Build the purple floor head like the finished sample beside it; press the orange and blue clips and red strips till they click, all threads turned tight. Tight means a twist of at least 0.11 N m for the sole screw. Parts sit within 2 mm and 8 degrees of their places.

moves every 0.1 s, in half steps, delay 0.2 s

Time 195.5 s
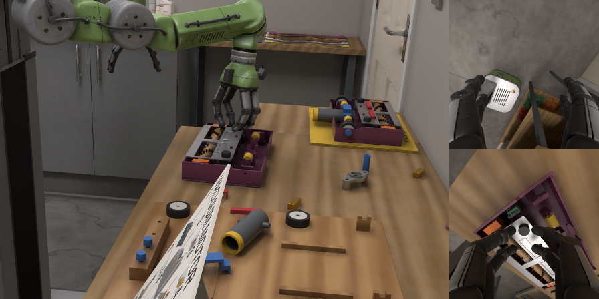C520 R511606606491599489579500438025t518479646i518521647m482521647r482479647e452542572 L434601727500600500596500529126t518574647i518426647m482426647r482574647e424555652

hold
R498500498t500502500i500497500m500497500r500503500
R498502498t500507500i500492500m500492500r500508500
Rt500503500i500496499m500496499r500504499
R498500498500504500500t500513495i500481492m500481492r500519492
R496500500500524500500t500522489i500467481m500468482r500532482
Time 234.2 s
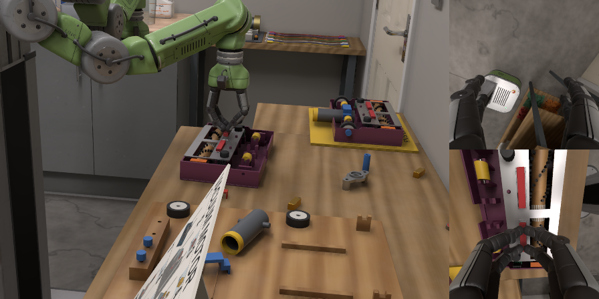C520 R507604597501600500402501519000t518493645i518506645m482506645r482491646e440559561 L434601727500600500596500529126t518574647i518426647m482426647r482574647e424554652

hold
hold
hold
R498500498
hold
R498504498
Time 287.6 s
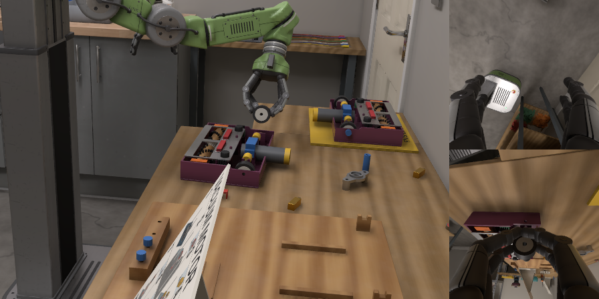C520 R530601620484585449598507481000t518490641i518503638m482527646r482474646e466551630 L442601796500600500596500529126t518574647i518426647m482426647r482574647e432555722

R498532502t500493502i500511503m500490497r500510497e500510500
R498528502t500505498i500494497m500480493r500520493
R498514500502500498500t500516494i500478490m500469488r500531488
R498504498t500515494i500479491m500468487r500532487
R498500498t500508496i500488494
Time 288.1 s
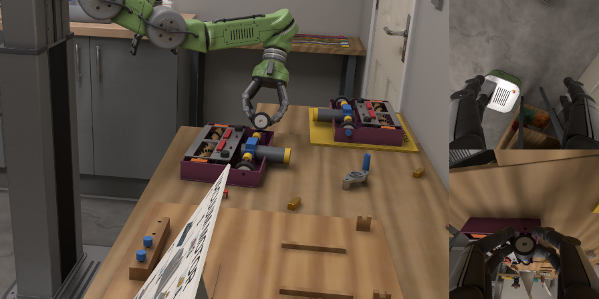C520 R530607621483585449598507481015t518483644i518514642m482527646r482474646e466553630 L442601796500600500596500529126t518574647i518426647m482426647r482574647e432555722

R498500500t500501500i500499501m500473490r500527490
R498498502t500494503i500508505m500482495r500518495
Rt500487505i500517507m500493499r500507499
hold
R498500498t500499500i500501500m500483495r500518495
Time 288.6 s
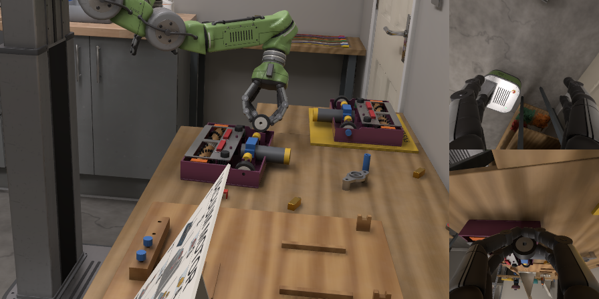C520 R530607621484585450598507481002t518488642i518506641m482527646r482474646e466554630 L442601796500600500596500529126t518574647i518426647m482426647r482574647e432555722

R498502498504500500500t500512495i500484492m500472489r500529489
R498502496512500497500t500515493i500480490m500468487r500532486
R498500492518500495500t500510495i500486493
R497500490520500495500t500503499i500496499m500470488r500530487
R498502492520500497500t500497502i500505503m500478493r500522492
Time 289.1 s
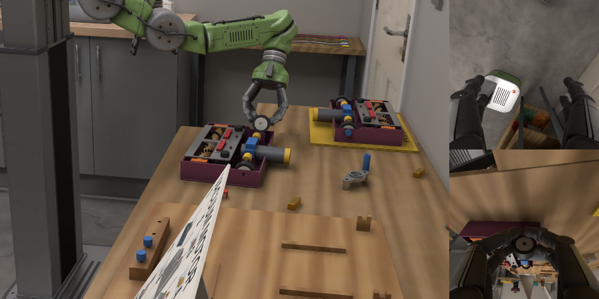C520 R530608621485588455598507481000t518490640i518502638m482526646r482475646e464555628 L442601796500600500596500529126t518574647i518426647m482426647r482574647e432555722

R498508494t500490504i500514506m500488497r500511497
R498512498504500500500t500485505i500521507m500497500r500502500
R498514498t500494502i500508503m500487497r500512497
R498514498t500508497i500490496m500476492r500524491
R498508498t500517493i500478490m500468487r500532486
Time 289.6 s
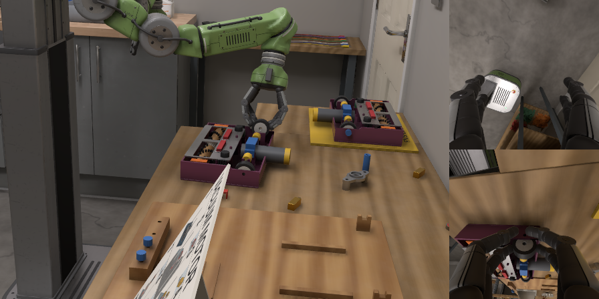C520 R530610620487593465598507482022t518479645i518517644m482527646r482473647e463557626 L442601796500600500596500529126t518574647i518426647m482426647r482574647e432555722

hold
Rt500506498i500491496r500531487
Rt500499501i500500501m500474490r500526490
Rt500493503i500509504m500484495r500516495
Rt500486505i500518507m500494499r500506499
Rt500488504
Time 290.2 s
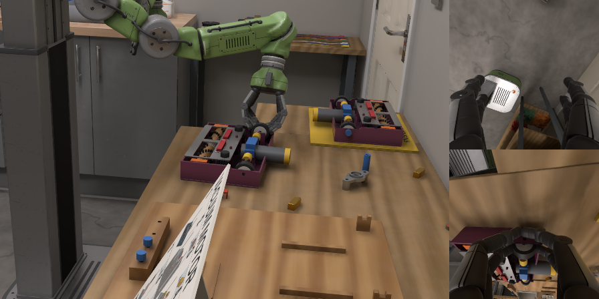C520 R530612620487593465598507482000t518490641i518504639m482526646r482474646e463558626 L442601796500600500596500529126t518574647i518426647m482426647r482574647e432555722

Rt500499500i500501500m500484495r500516495
Rt500513494i500483492m500473489r500528489
Rt500516493i500478489m500469487r500532487
Ri500485492
Rt500504499i500495498
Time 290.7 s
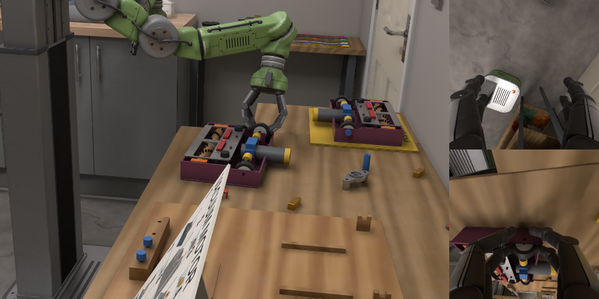C520 R530612620487593465598507482004t518487642i518508640m482526646r482474646e463558626 L442601796500600500596500529126t518574647i518426647m482426647r482574647e432555722

R496500498t500501500i500499500m500473489r500528489
Rt500491504i500511506m500486496r500514496
R498500498t500480506i500525508m500501500r500498500
Rt500478506i500529508m500507501r500492501
Rt500485503i500521504m500508501r500492501
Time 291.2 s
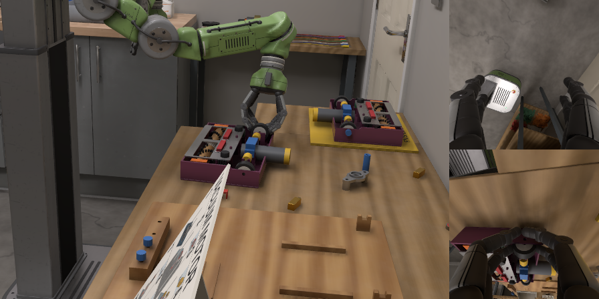C520 R529612620487593465598507482014t518482644i518512643m482527646r482474646e462558626 L442601796500600500596500529126t518574647i518426647m482426647r482574647e432555722

Rm500507500r500492500
Ri500504500m500503500r500494500
hold
hold
R498490498
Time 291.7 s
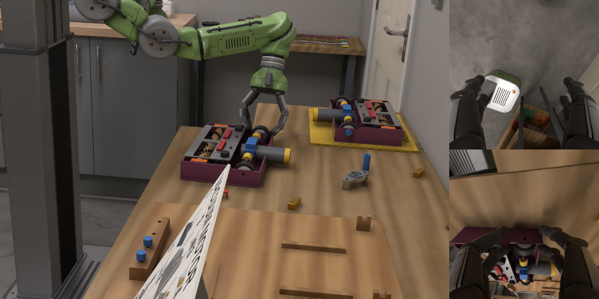C520 R529612620487593464598507482050t518467647i518533647m482534646r482466646e463558626 L442601796500600500596500529126t518574647i518426647m482426647r482574647e432555722

R498480498
R498466498m500499500r500499500
R498460498r500501500
R498472498r500502500
hold
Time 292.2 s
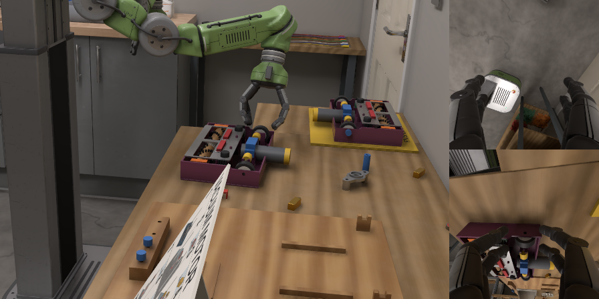C520 R529606620487593465598507482050t518467647i518533647m482533647r482464647e463556626 L442601796500600500596500529126t518574647i518426647m482426647r482574647e432555722

Rr500502500
hold
R498494498t500504500i500497500m500497500r500503500
R496472496500496500500t500509500i500491500m500492500r500508500
R493452486498486504500i500492500m500492500r500509500
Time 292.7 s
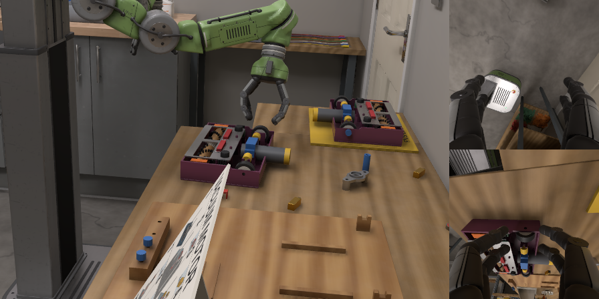C520 R529604620487593465598507482049t518468647i518533647m482533647r482467647e463555626 L442601796500600500596500529126t518574647i518426647m482426647r482574647e432555722

R482454455493468514500t500507498i500490498m500490498r500510498
R470468420489452523500t500503500i500498500m500499500r500501500
R460484394488442529500t500503500i500497500m500496500r500504500
R456496380486440533500t500508498i500490497m500490497r500510497
R455502376486440535500t500501500i500499500m500499500r500501500
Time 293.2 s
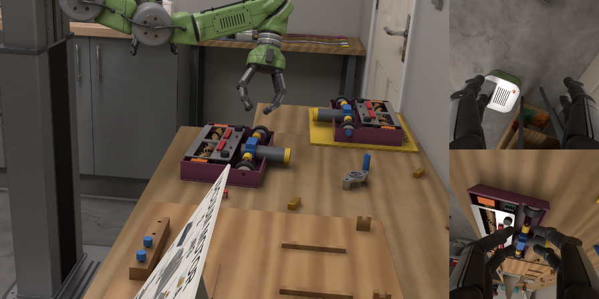C520 R524595605487588454597521514030t518477647i518524646m482524646r482475646e456550622 L442601797500600500596500529126t518574647i518426647m482426647r482574647e432555722

R455502376486440537500t500503499i500496499m500496499r500504499
R455500376484442541500t500497501i500504502m500503502r500497502
R455500376484444543500
R455502376484446543500
R453502376484448545500
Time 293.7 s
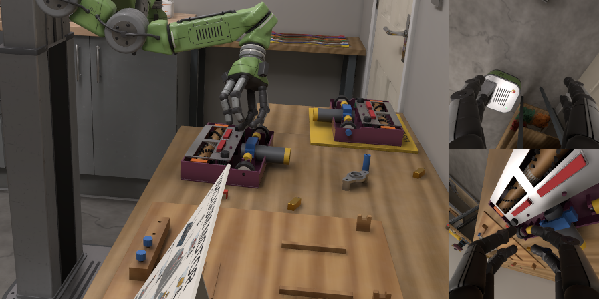C520 R513595571488577437563555555025t518480646i518521646m482520646r482479646e444554615 L442601796500600500596500529126t518574647i518426647m482426647r482574647e432555722

R453502376483450549500m500501500
R455502378483452551500
R455504378485454553500
R455502378485456553500
R455502378483458555500
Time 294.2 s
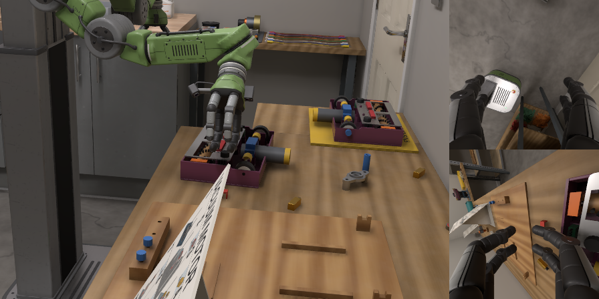C520 R501595538488562422504578562026t518479646i518522647m482522646r482479646e436557611 L442601796500600500596500529126t518574647i518426647m482426647r482574647e432555722

R455502376483460557500
R455504376483462559500
R455504378483464559500
R455502378483468561500
R455502378483470563500
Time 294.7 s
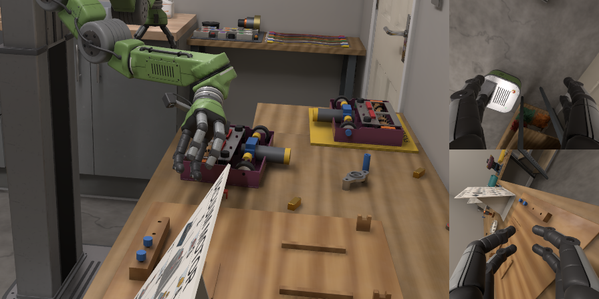C520 R490595504490544411443571541026t518479646i518522647m482522646r482479646e435559606 L442601796500600500596500529126t518574647i518426647m482426647r482574647e432555722

R455502376483474563500
R455504378483476565500
R458508380483478565500e524478423
R460514388485482563500
R469526416489486551500
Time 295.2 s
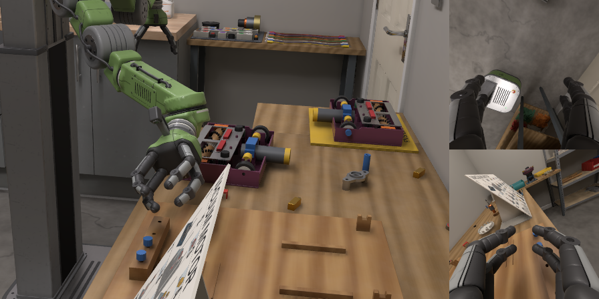C520 R478595471491523403405527516026t518479646i518522647m482522646r482479646e440557590 L442601796500600500596500529126t518574647i518426647m482426647r482574647e432554722

R481534447492490536500
R491522476495494518500
R498506494
hold
hold
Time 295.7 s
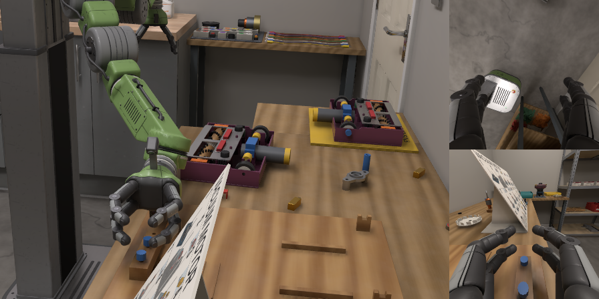C520 R474600457493514401400500507026t518479646i518522647m482522646r482479646e443557579 L442601796500600500596500529126t518574647i518426647m482426647r482574647e432554722

R498498502500500500500
hold
R498512502
R500534506
R500536508
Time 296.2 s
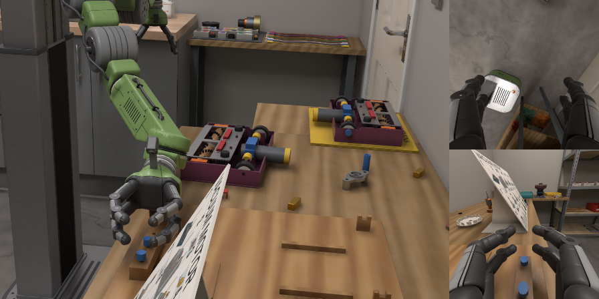C520 R474601458493514401400500507026t518479646i518522647m482522646r482479646e443557578 L442601796500600500596500529126t518574647i518426647m482426647r482574647e432554722

R500518504
hold
hold
R498498502
hold
hold
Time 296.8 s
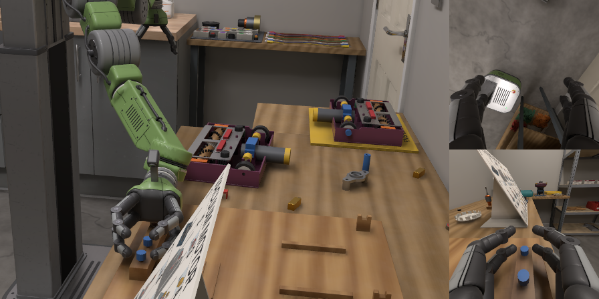C520 R474606459493514401400500507026t518479646i518522647m482522646r482479646e444558577 L442601796500600500596500529126t518574647i518426647m482426647r482574647e432554722

R498498502
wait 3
R500500502t500504500i500495500m500495500r500505500
hold
R498500500t500504500i500495500r500505500
Rt500504500i500495500m500495500r500505500
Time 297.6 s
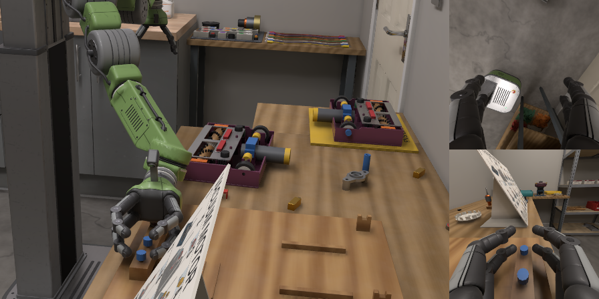C520 R474607459493514401400500507023t518481646i518520647m482520646r482481647e444558577 L442601796500600500596500529126t518574647i518426647m482426647r482574647e432554722

Rt500504500i500495500m500495500r500505500
Rt500504500i500495500r500505500
Rt500504500i500495500m500498500r500502500
Rt500504501i500495500m500501500r500500499
Rt500504501i500495500m500500499
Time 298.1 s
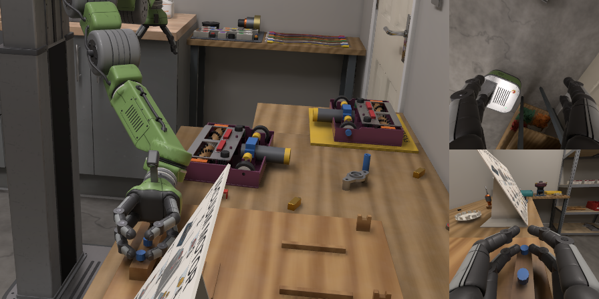C520 R474607459493514401400500507009t518487646i518512647m482515647r482486647e444558577 L442601796500600500596500529126t518574647i518426647m482426647r482574647e432554722

Rt500505500i500495500
Ri500497500m500499500
R498494502t500504498i500494497m500493498r500507498
R500476502t500509495i500486492m500484494r500516494
R500458502t500514492i500478487m500477489r500523489
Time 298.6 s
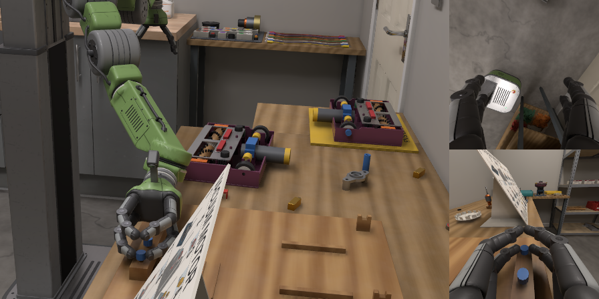C520 R474607459493514401400500507000t518493647i518507647m482515647r482485646e444558577 L442601796500600500596500529126t518574647i518426647m482426647r482574647e432554722

R498448502t500508495i500487493m500485494r500514494
R498446504t500501500i500498499m500496499r500504499
R503452510506500500500t500499500i500499499r500503499
R511460523516502497500i500499499
R529472555532502494500t500501499
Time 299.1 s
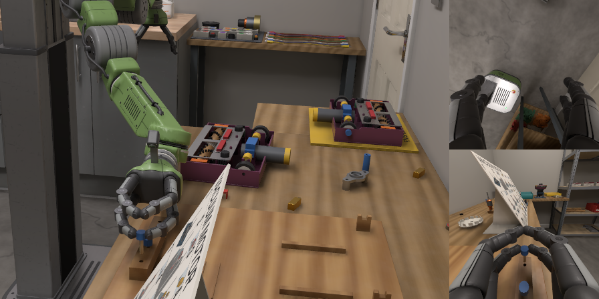C520 R474596459493515401400500507000t518493646i518506646m482514646r482487646e441555582 L442601796500600500596500529126t518574647i518426647m482426647r482574647e432554722

R545486586548502491500
R554490603558502491500
R556492611564502491500e505452528
R560494613566502490500e509476518
R562496613566502490500e518482503
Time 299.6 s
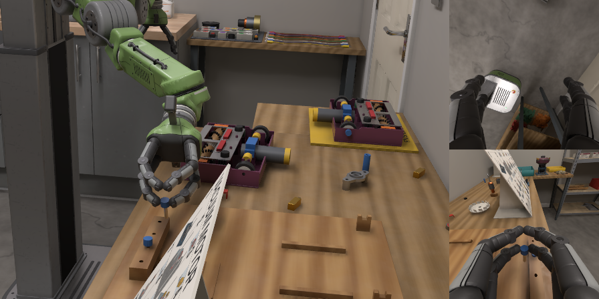C520 R484591479493551414400503509000t518492646i518506645m482514646r482486646e441541592 L442601796500600500596500529126t518574647i518426647m482426647r482574647e432554722

R562496611568502490500t500502499i500497499e527474489
R560496609568504490500e535472478
R560498609568504492500
R558502607568504494500e542470468
R553526597566506494500
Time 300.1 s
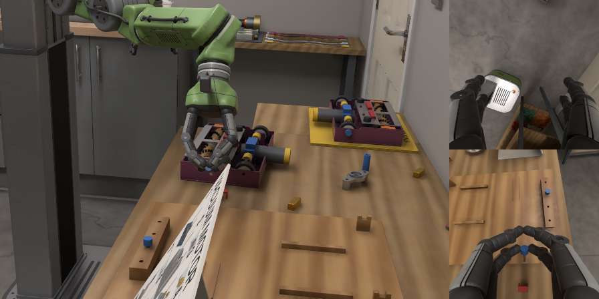C520 R501592511498591458401504513000t518493646i518506645m482514646r482486646e448535590 L442601796500600500596500529126t518574647i518426647m482426647r482574647e432554722

R544558582566506494500
R529574557552506495500
R514572531532504496500
R503566514516502497500
R498556506
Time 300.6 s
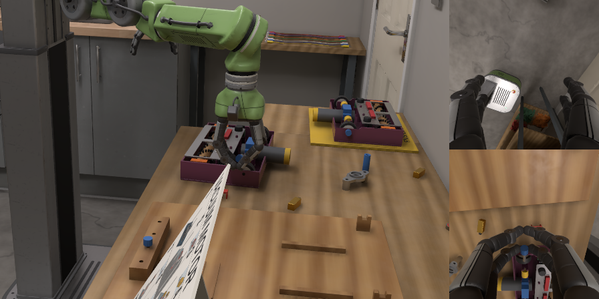C520 R513604533502600509402500518000t518493646i518506645m482514646r482486646e457534580 L443601796500600500596500529126t518574647i518426647m482426647r482574647e432555722

R498534502
R498512500500502500500
hold
hold
hold
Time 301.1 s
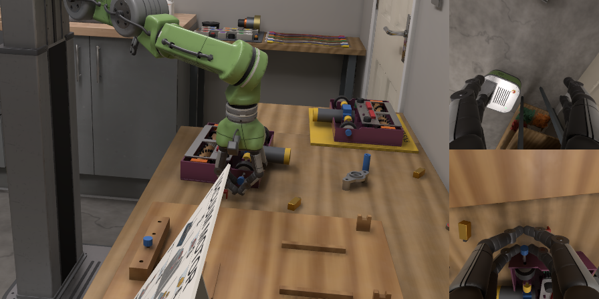C520 R514614535502599514402500519000t518493646i518506645m482514646r482486646e458537579 L442601796500600500596500529126t518574647i518426647m482426647r482574647e432555722

Re494530506
hold
hold
hold
hold
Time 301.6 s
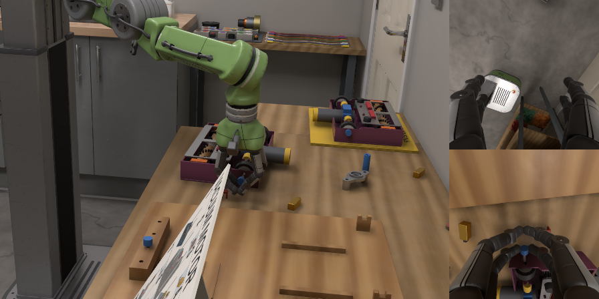C520 R513614535502599514402500519000t518493646i518506645m482514646r482486646e458539579 L442601796500600500596500529126t518574647i518426647m482426647r482574647e432555722

hold
hold
hold
R498498502
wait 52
R498500502506498498500
R500502504512496497500
R500502504
R500500504
R498498506
R498496508
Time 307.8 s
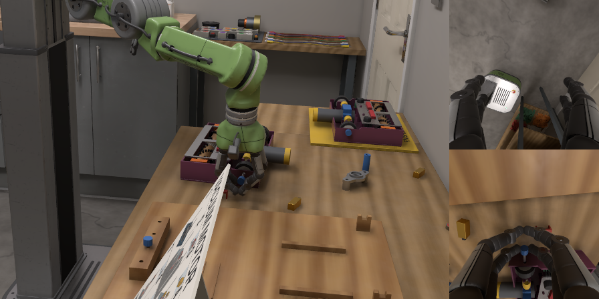C520 R514615535503598519401500517000t518493646i518506645m482514646r482486646e458538577 L442601796500600500596500529126t518574647i518426647m482426647r482574647e432555722

R498498508
R498498506
Re500514500
hold
hold
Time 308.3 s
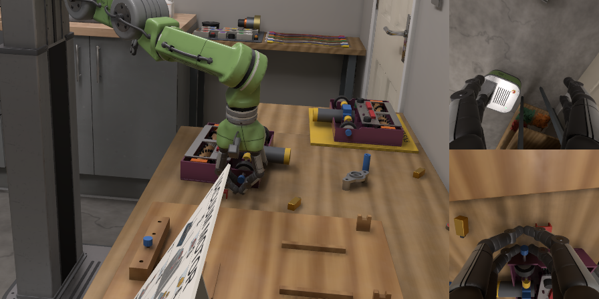C520 R514614537503598519401500517000t518493646i518506645m482514646r482486646e458539578 L442601796500600500596500529126t518574647i518426647m482426647r482574647e432555722

hold
hold
hold
hold
hold
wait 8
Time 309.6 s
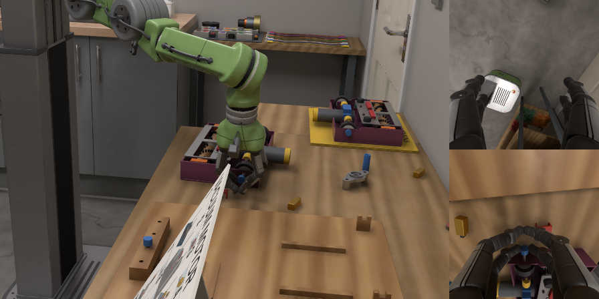C520 R514614537503598519401500517000t518493646i518506645m482514646r482486646e458540578 L442601796500600500596500529126t518574647i518426647m482426647r482574647e432555722

hold
hold
hold
hold
hold
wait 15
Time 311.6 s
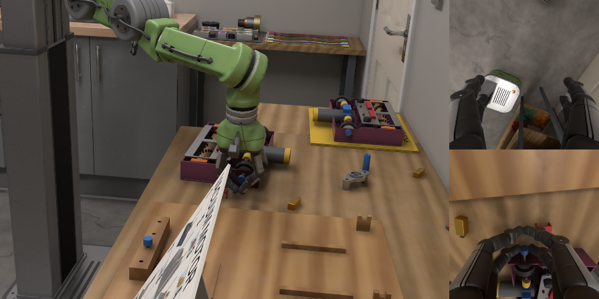C520 R514614537503598519401500517000t518493646i518506645m482514646r482486646e458540578 L442601796500600500596500529126t518574647i518426647m482426647r482574647e432555722

hold
hold
hold
hold
hold
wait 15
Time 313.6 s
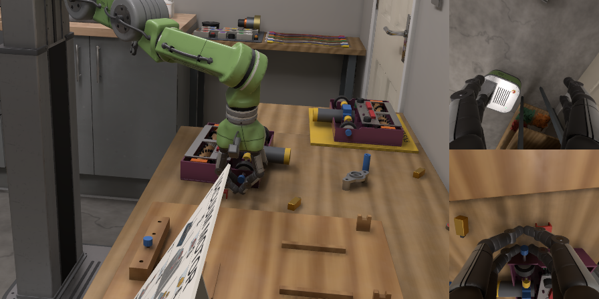C520 R514614537503598519401500517000t518493646i518506645m482514646r482486646e458540578 L442601796500600500596500529126t518574647i518426647m482426647r482574647e432555722

R500500506
R501500510
R501498512
R501498514
R501498516
R501498516
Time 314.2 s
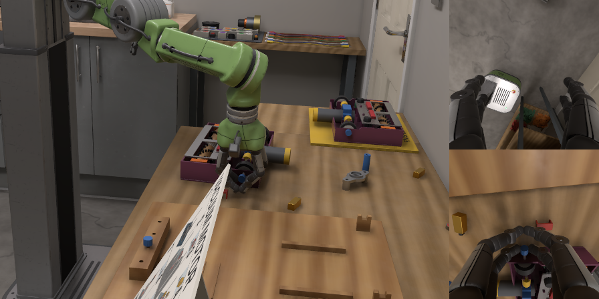C520 R514615539503598519401500517000t518493646i518506645m482514646r482486646e458540580 L442601796500600500596500529126t518574647i518426647m482426647r482574647e432555722

R501498514
R501498512
R501498510
hold
hold
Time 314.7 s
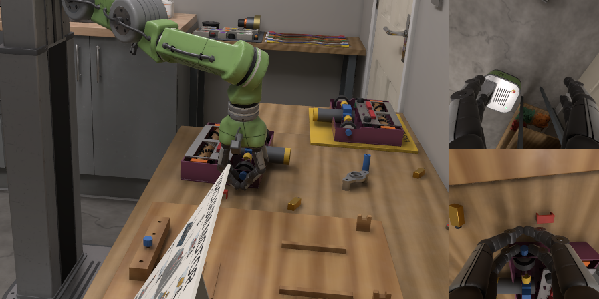C520 R515614542503598519401500517000t518493646i518506645m482514646r482486646e457541582 L442601796500600500596500529126t518574647i518426647m482426647r482574647e432555722

R498500502
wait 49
Rt500501500i500499500m500497499r500504499
R500498504t500495500i500505500m500501499r500499499
Rt500489501i500512501m500505500r500495500
R498498502t500488501i500514501m500506500r500493500
